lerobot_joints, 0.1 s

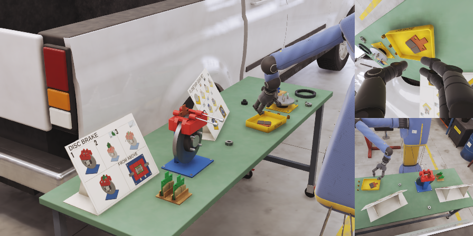R joints 121 59 -135 118 -83 -33 78, 717 -593 137, 37 -55 -75, 43 82 -38, 30, tips 0 -27 177, 15 25 178, -15 25 178. Torso joints 646. Base. Camera -343 1772 1125, 52 -76 -38, -82 -57 0
{"j1.pos": 121.4, "j2.pos": 59.2, "j3.pos": -135.4, "j4.pos": 118.2, "j5.pos": -82.8, "j6.pos": -33.4, "j7.pos": 78.0, "grip.pos": 20, "thumb_x.pos": 0.0, "thumb_y.pos": -26.9, "thumb_z.pos": 176.7, "index_x.pos": 15.2, "index_y.pos": 25.5, "index_z.pos": 177.6, "middle_x.pos": -15.2, "middle_y.pos": 25.4, "middle_z.pos": 177.8, "t1.pos": 645.6, "forward.pos": 0.0, "left.pos": 0.0, "turn_left.pos": 0.0}

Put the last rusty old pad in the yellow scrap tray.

{"j1.pos": 125.9, "j2.pos": 57.8, "j3.pos": -134.2, "j4.pos": 119.8, "j5.pos": -84.3, "j6.pos": -26.8, "j7.pos": 75.5, "grip.pos": 20, "thumb_x.pos": 0.0, "thumb_y.pos": -27.1, "thumb_z.pos": 176.8, "index_x.pos": 15.2, "index_y.pos": 25.1, "index_z.pos": 177.7, "middle_x.pos": -15.2, "middle_y.pos": 25.0, "middle_z.pos": 177.7, "t1.pos": 645.7, "forward.pos": 0.0, "left.pos": -0.1, "turn_left.pos": 0.0}
